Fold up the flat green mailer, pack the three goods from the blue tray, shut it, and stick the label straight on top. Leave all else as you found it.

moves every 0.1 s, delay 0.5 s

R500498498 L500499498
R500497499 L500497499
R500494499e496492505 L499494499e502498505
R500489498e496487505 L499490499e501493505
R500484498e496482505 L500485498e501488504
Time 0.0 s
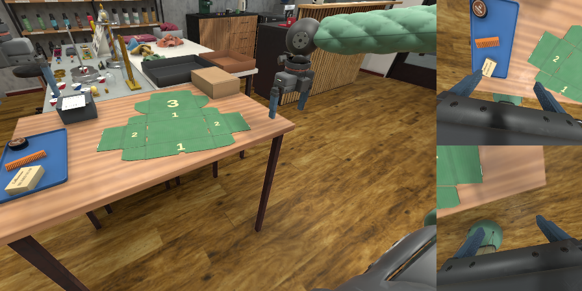C537 R554581398500600500589500546110e658510327 L381556369500600500589500546110e324520258 E472537

R500480498e495478505 L500480498e502483505
R501477499e495476504 L500477498e502481505
R501472499e495474503 L500473499e502479505
R500473498e495474504 L499474499e502481505
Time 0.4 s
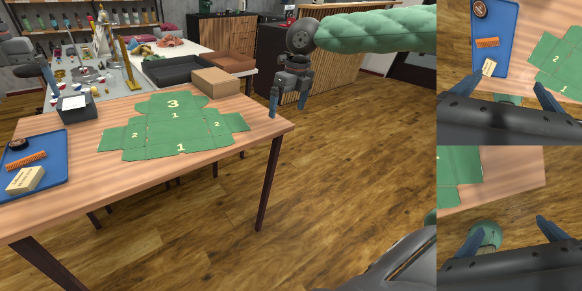C537 R554581398500600500589500546110e658511327 L381556369500600500589500546110e324521258 E472537

R500476498e495475505 L499476499e502481505
R500478498e495476505 L499478498e501482505
R500477499e496476505 L500478498e502482505
R500478498e495476505 L500480498e501482505
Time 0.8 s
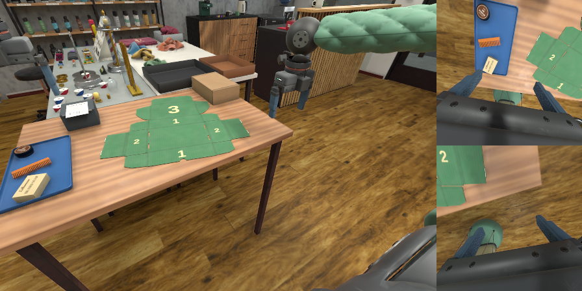C537 R554581398500600500589500546110e658511327 L381556369500600500589500546110e324521258 E472537

R500477498e495475505 L500478499e502480505
R500478498e495476505 L499478499e502481505
R500478499e495477505 L499479498e502483505
R500480499e495478505 L499481498e501484505
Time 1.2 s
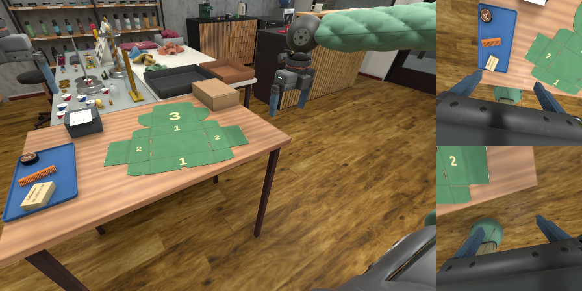C537 R554580398500600500589500546110e658510326 L381554369500600500589500546110e324521258 E472537

R500481498e496478505 L500481498e501484506
R501479498e496476505 L500479499e502482506
R501476498e495474505 L500476499e502480506
R500475498e495473505 L500475498e502480505
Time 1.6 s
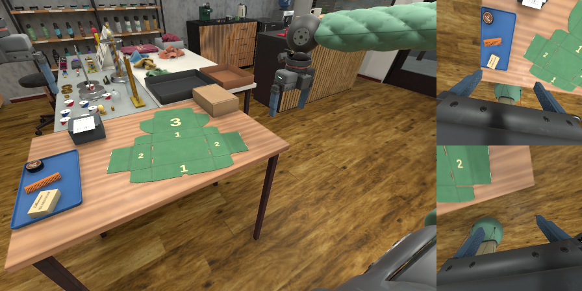C537 R554579398500600500589500546110e658510326 L381554369500600500589500546110e324520258 E472537

R500476498e495474505 L499477498e502481505
R500478498e495476505 L499479498e502482505
R500479498e495476505 L499480499e502482506
R500479498e495476506 L500479499e502482506
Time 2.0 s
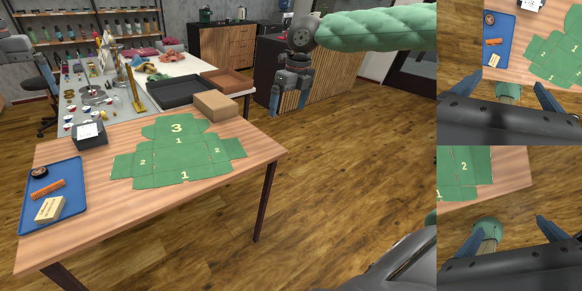C537 R554580398500600500589500546110e658511326 L381555369500600500589500546110e324521258 E472537

R500477498e495475506 L500478498e502481506
R500476498e495474505 L500477498e502481505
R500477498e495475505 L499478498e502481505
R500478498e495476506 L499479498e502482506
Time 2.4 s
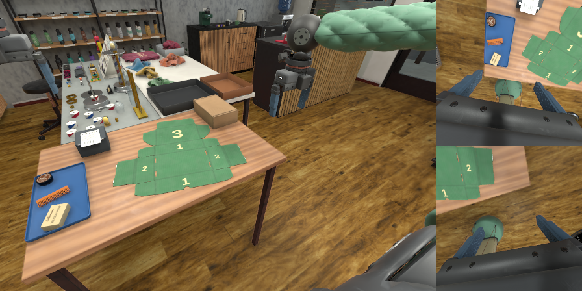C537 R554579397500600500589500546110e658511326 L381554369500600500589500546110e324521257 E472537

R500478499e495475506 L500478498e502481506
R501479499e495475506 L500479498e502482506
R501481498e495475506 L500481498e501482506
R500485498e495479506 L499486498e501486506
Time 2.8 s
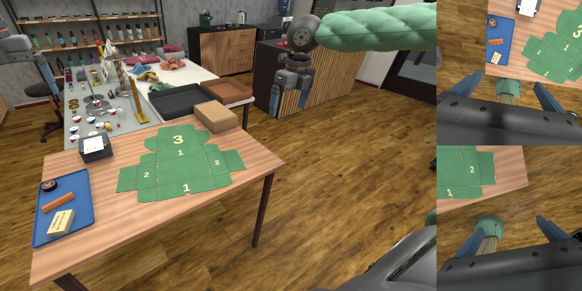C537 R554580397500600500589500546110e658511326 L381555369500600500589500546110e324521257 E472537

R500490498e494485506 L499491498e502492506
hold
R500497498 L500497499
hold
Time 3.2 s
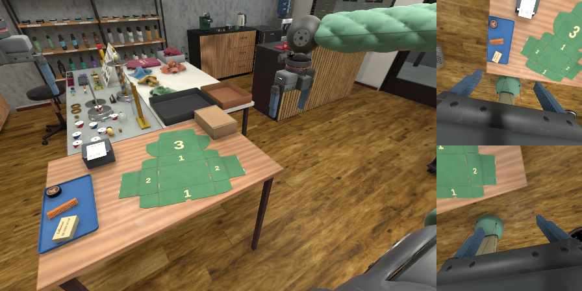C537 R554580397500600500589500546110e658511326 L381555369500600500589500546110e324521257 E472537

hold
hold
E503502
E521512
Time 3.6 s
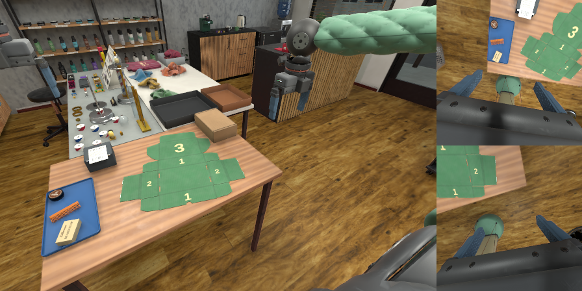C537 R554582397500600500589500546110e658510326 L381557369500600500589500546110e324520257 E472537

E549527
E575542
E584547
E570539
hold
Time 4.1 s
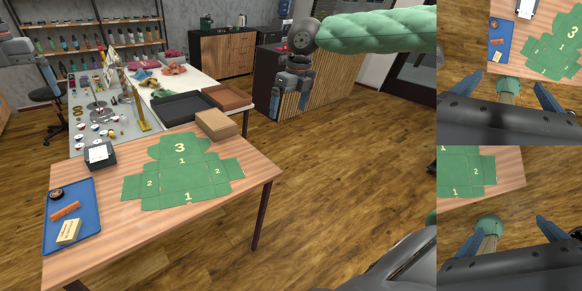C538 R555581397500600500589500545110e659510325 L382556370500600500589500545110e324520258 E473537

hold
hold
hold
hold
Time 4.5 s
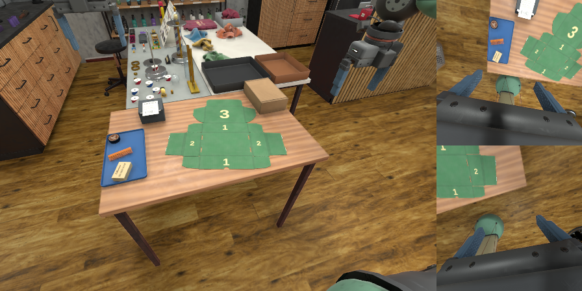C548 R605578372500600500599500515110e681507271 L433553401500600500599500515110e342517314 E491548

hold
hold
hold
L500499498500499499500
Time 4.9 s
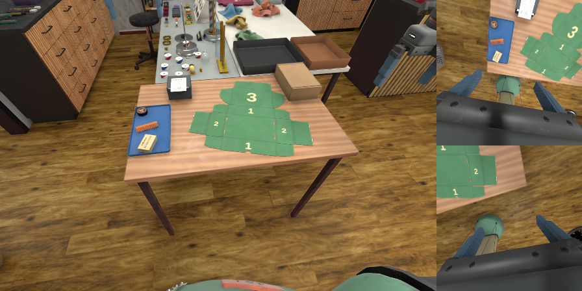C550 R615577364500600500600500508110e683506258 L445552405500600500600500508110e348516325 E495550

L503500498500498498500
L507502497500497496500
L510503496499496495500e504502505
L513503495498494493500e504500504
L517503495498492492500e505501505
L521504494497491490500e504505505
L524504493496490488500e505504506
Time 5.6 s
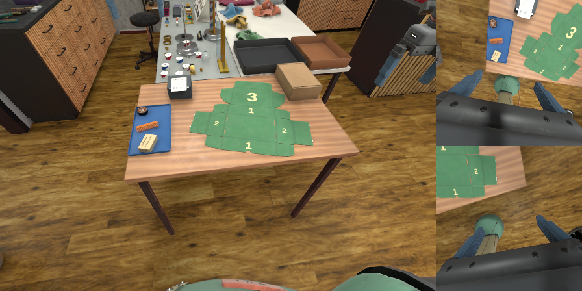C550 R615577364500600500600500508110e683506258 L446552405502600500600498509110e348516325 E495550

L526504492495488487500e504506506
L529503491494486486500e504506506
L531502490492484485500e504504505
L534500490490482484500e504504505
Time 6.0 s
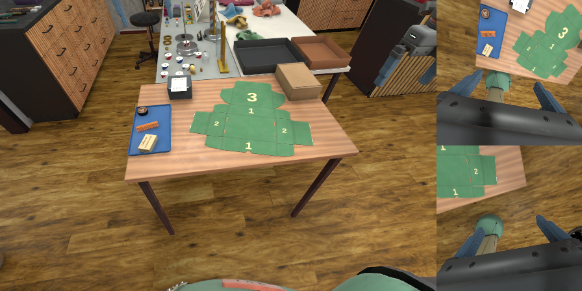C550 R615577364500600500600500508110e683506258 L453555404512599498597489519110e348516325 E495550

L535498490488480483500e504507506
L536496490485479482500e504507506
L537494490482477481500e504507506
L536491492481476482500e504507506
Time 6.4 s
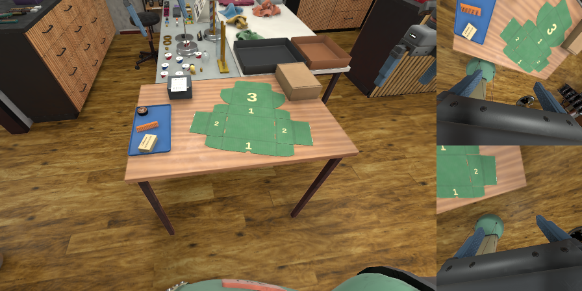C550 R615577364500600500600500508110e683506258 L465557401532595494588473539110e349518326 E495550

L536489493478475481500e504510507
L534486496474474481500e503509506
L532485499471472480500e504508506
L529484503469472480500e504508506
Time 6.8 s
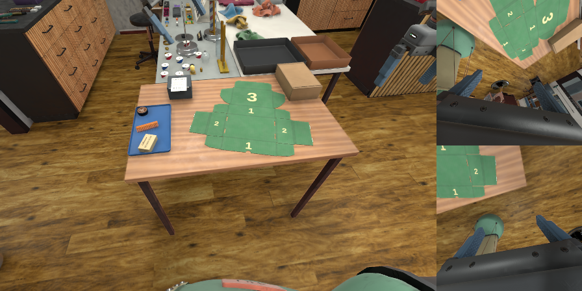C550 R615577364500600500600500508110e683506258 L482556397559580489560465572110e349519326 E495550

L526485507466472480500e503510506
L520486511464472481500e504511507
L516488515461471480500e503511506
L511490518460472480500
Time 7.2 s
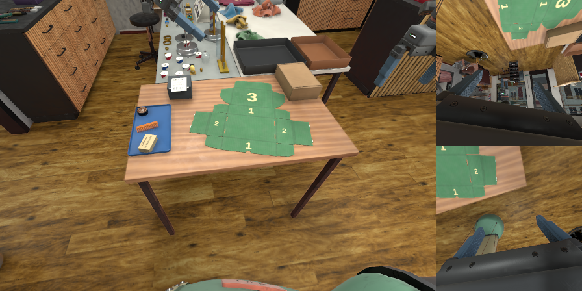C550 R615577364500600500600500508110e683506258 L496552396579561490526482595110e349520327 E495550

L506495522458472480500
L501501525456471480500
L496507526457472480500
L491513527456471479500
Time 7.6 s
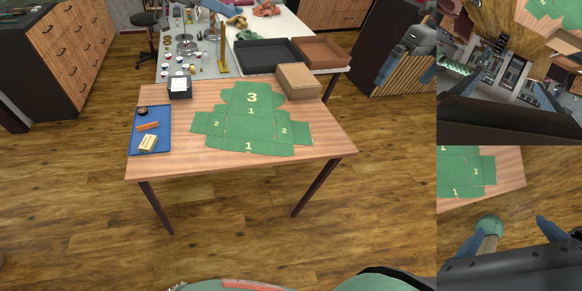C550 R615577364500600500600500508110e683506258 L507546401595531506482539591110e349522328 E495550

L485521527456470479500
L481527525457470480500e503509505
L477534522457469480500e505507506
L474539518458468480500e505507506
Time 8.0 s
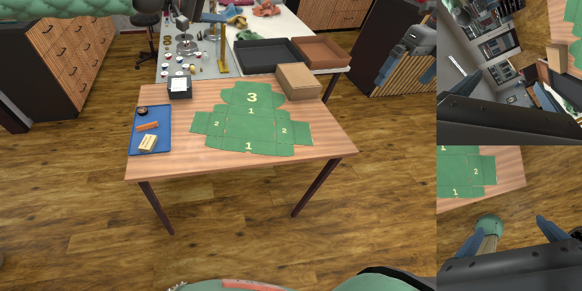C550 R615577364500600500600500508110e683506258 L508546411594515532473588538110e349525328 E495550

L471543514460467481500e506507507
L470546511462466482500e507507508
L471545507464466484500e510506510
L473544502466467487500
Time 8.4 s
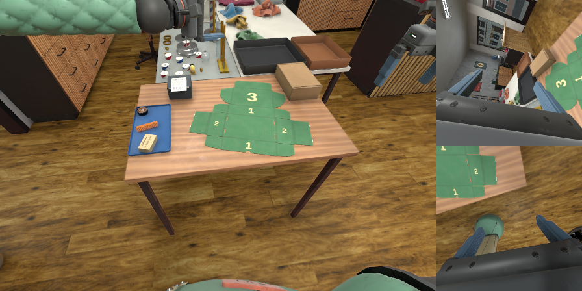C550 R615577364500600500600500508110e683506258 L503556421580517557496597477110e349527329 E495550

L477539497469469491500
L482533493472473494500
L487528490475476496500e516507514
L490525487476479497500e516510514
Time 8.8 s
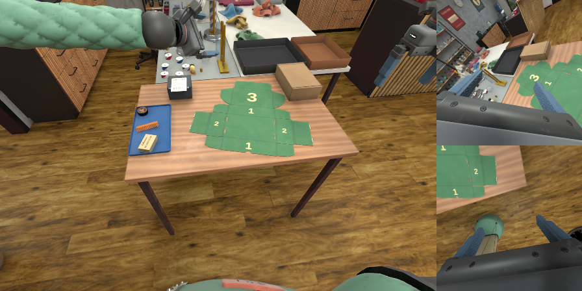C550 R615577364500600500600500508110e683506258 L490578428552541575547560435110e350531331 E495550

L492523484476481498500e516510514
L495517481478483499500e516506513
L497515478479485500500e516509513
L498513477480487501500
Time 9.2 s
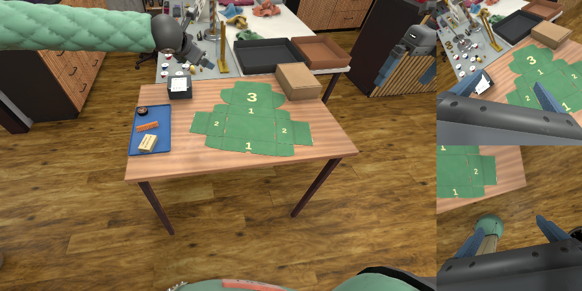C550 R615577364500600500600500508110e683506258 L482592427530565570575529441110e353532334 E495550

L499510476481488501500
L500508476482490502500
L500505477484491502500e513510510
L501503478485492502500
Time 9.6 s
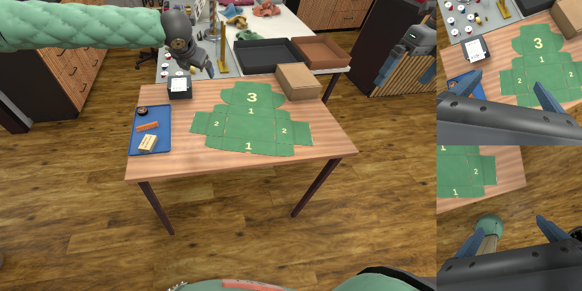C550 R615577364500600500600500508110e683506258 L480601420515585551590510457110e358535338 E495550

L501502479486493501500
L501500481488495501500
L500499484490496502500
L500498485491496502500
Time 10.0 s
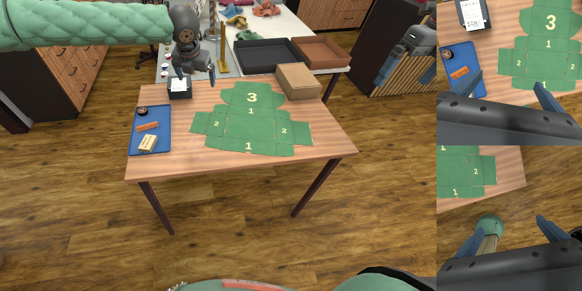C550 R615577364500600500600500508110e683506258 L480606410506596528596502471110e362537341 E495550

L501498488493497501500
L500498491495498501500e507507505
L500498494497499501500
L499499496
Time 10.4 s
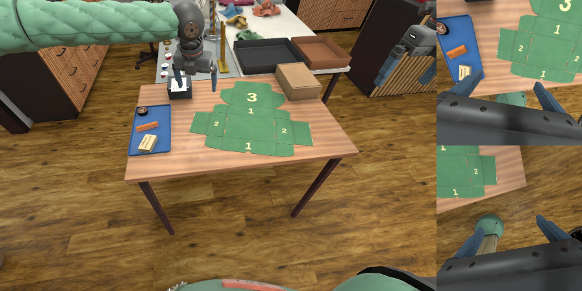C550 R615577364500600500600500508110e683506258 L480607402502599510598500480110e364539343 E495550

hold
hold
hold
hold
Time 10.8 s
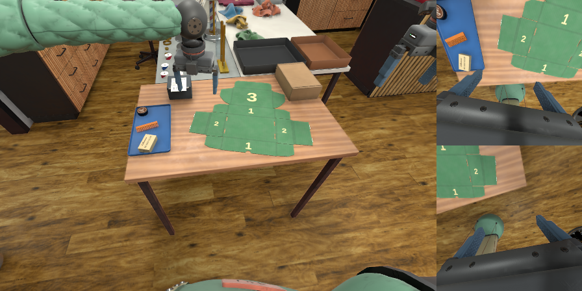C550 R615577364500600500600500508110e683506258 L481607398500600501599500484110e366539344 E495550

hold
L499497498
L498497498
hold
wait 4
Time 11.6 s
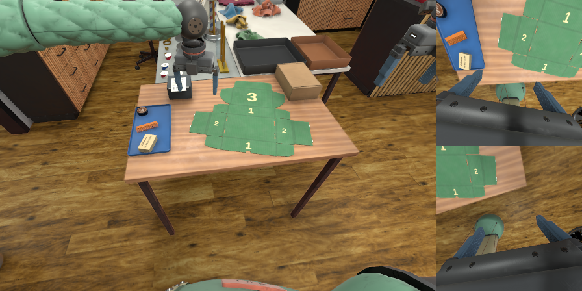C550 R615577364500600500600500508110e683506258 L481606397500600500599500484110e366540344 E495550

R500499498
R502499498500501500500
R503499498500502501500
R504500498501502501500
R505501498501502501500
R505502497500503501500
R506502498500503502500
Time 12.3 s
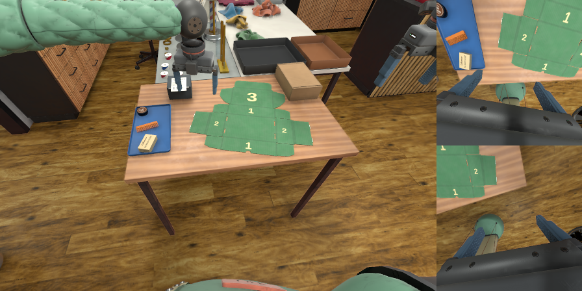C550 R615577364500600500600500508110e683506258 L481606398500600500599500484110e366540344 E495550

R506503498500503502500
R507504497500504502500
R507504497500504502500
R508506498501504502500
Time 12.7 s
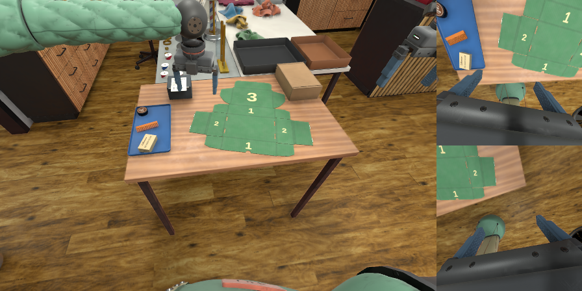C550 R617578364498600500600502504110e684509256 L481606397500600500599500484110e366540344 E495550

R508507498501504502500
R507507498500504503500e504516502
R507508499500505503500e505520502
R506509499500505503500e505522503
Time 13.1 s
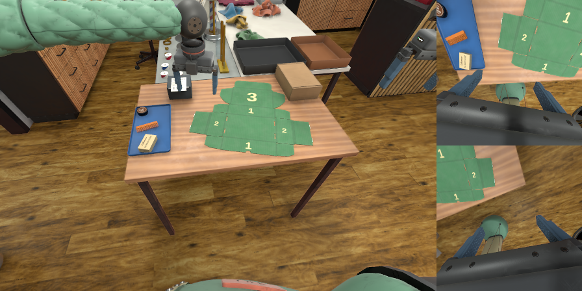C550 R620580364495600500600505499110e686513254 L481606398500600500599500484110e366540344 E495550

R505510499500505503500e505524504
R504511500500504504500e506529504
R503512501500504504500e506534506
R501514501499504504500e506538508
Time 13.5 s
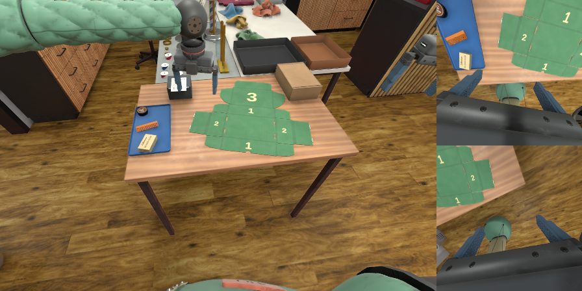C550 R624584364490600501599510492110e688520251 L481606398500600500599500484110e366540344 E495550

R500514502499504504500e505540510
R498515504499504504500e505542511
R495515505500504504500e504544512
R493515505499503504500e503544514
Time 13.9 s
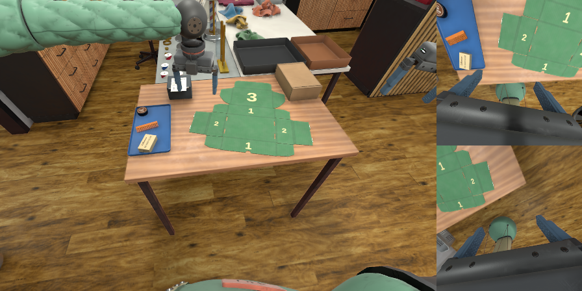C550 R626589365485599502598515486110e689525250 L480606398500600500599500484110e366540344 E495550

R491515506499503504500e502543517
R489515508499503504500
R486515510499502504500
R485515510499502503500e498539523
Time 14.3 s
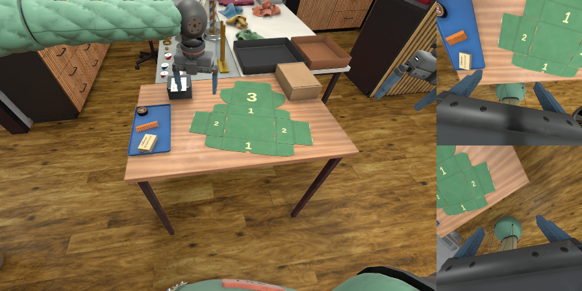C550 R626596367479598502596521480110e691535251 L480606398500600500599500484110e366540344 E495550

R483514510499502503500e496535524
R480512512499501503500e494532528
R478512513499500503500e493530529
R476511513499500502500e492530529
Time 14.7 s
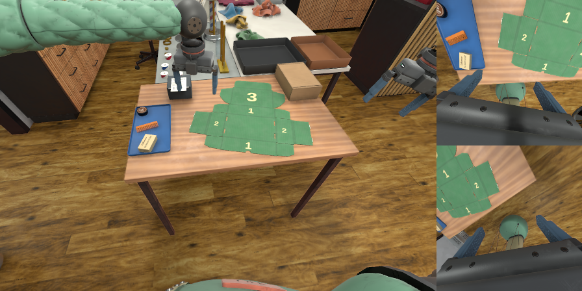C550 R622603371473596501593526475110e692547255 L480606398500600500599500484110e366540344 E495550

R475510513498500502500e491527530
R474509514e489521534
R473507515499499501500e488518535
R471506514499499501500e487517535
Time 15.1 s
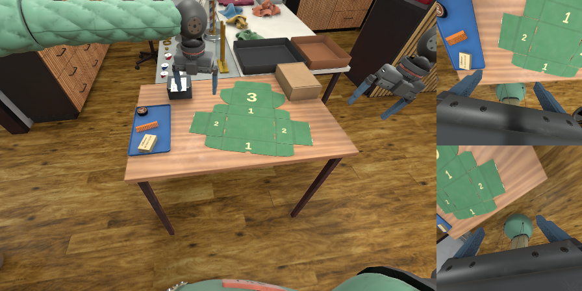C550 R614610376469595500592530473110e691559262 L480606397500600500599501484110e366540344 E495550

R471505514499499500500e486515535
R470503514e485512536
R470502514500498499500e485509535
R471501513499498499500e483506537
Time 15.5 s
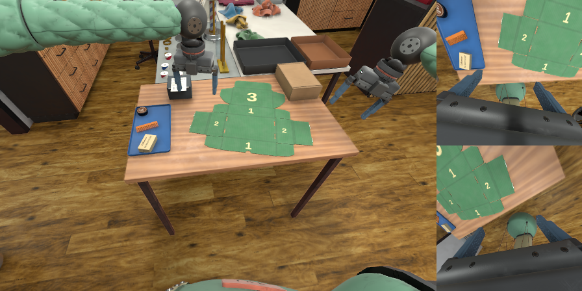C550 R604614382467594497591531473110e688567273 L480606397500600500599501484110e366539344 E495550

R470499513499498498500e482503538
R470498513500498498500e483501535
R471497512500498497500e482498535
R473497512500498497500e482495534
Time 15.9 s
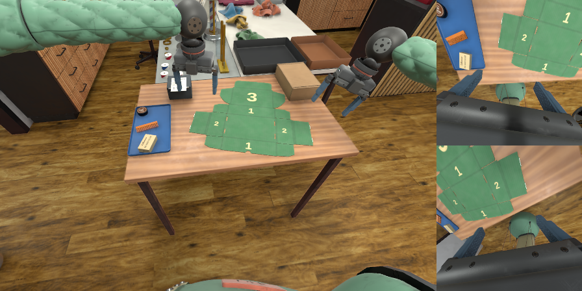C550 R590617390467594495592531474110e682572289 L481606397500600500599501484110e366539344 E495550

R473496512501498496500e481494534
R474495511501498496500e481494532
R475494510501498496500e481491531
R478493509501498496500e481490529
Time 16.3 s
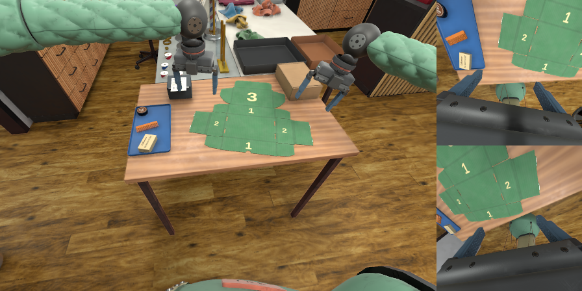C550 R580618395469595493593528476110e677572299 L481606397500600500599501484110e366540343 E495550

R480492509501499496500e481491527
R480493509501499496500e481489526
R482494508502499495500e482486525
R483492507502499495500e483486523
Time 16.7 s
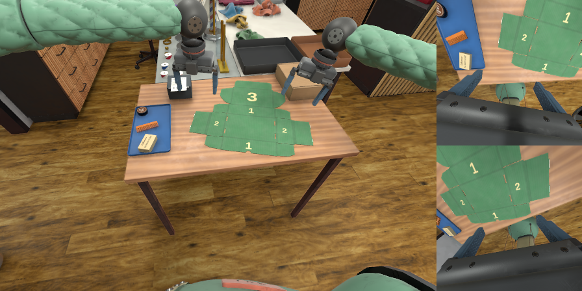C550 R569617400475596492595523479110e671568311 L481606397500600500599501484110e366539343 E495550

R485491507501499495500e481487523
R486490507501499496500e483486520
R487493505502499496500e483486519
R489494505502499495500e484489518
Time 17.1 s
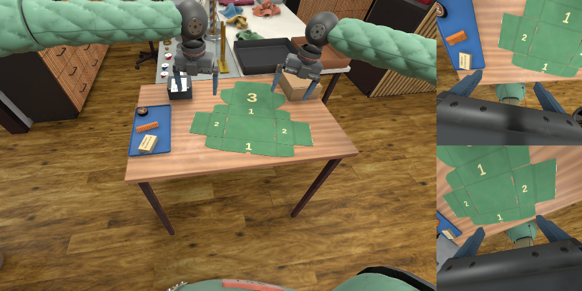C550 R560614405482598494597517482110e663561322 L481606397500600500599501484110e366539343 E495550

R490491506502500495500e484487517 Le504505503
R491493505502500496500e485489515
R492492504502500497500e488490512
R493493503501500497500e486491513
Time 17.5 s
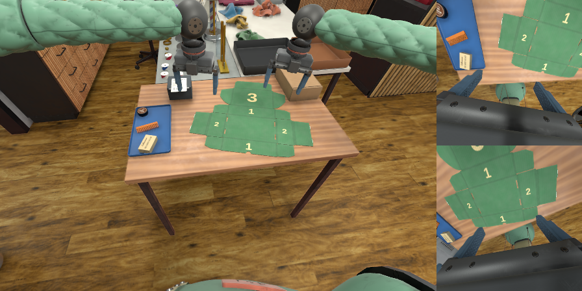C550 R555612408488599495598511483110e659556328 L481607397500600500599501484110e367539343 E495550

R495493502501500497500e488491511
R495495502501499497500e489493510
R496493502501499498500e489494510
R496496501501500498500e490497509
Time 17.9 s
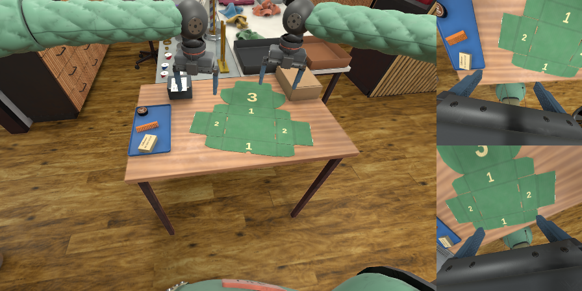C550 R551610411494600498599505484110e654549333 L481607397500600500599500484110e367540343 E495550

R497496501e491498508
hold
R499497500500500499500
R499498499
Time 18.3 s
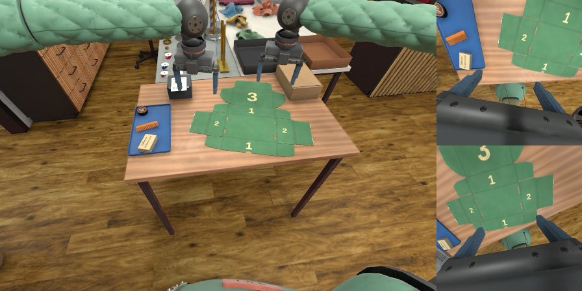C550 R549607412498600499599502485110e652544335 L481606397500600500599500484110e367540343 E495550

hold
hold
hold
hold
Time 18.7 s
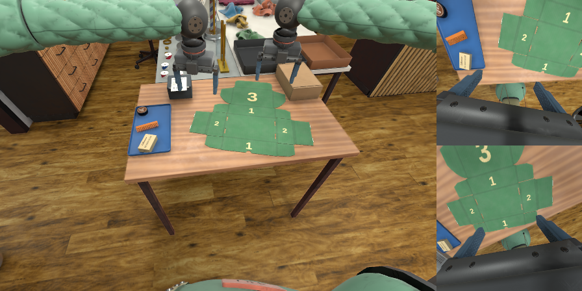C550 R549606413499600500599500484110e650542336 L481606397500600500599500484110e367540343 E495550

R498497498
R498497497
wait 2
R499498499
R499499499500500500492 L499499499500500499475
R499509499 L500509499
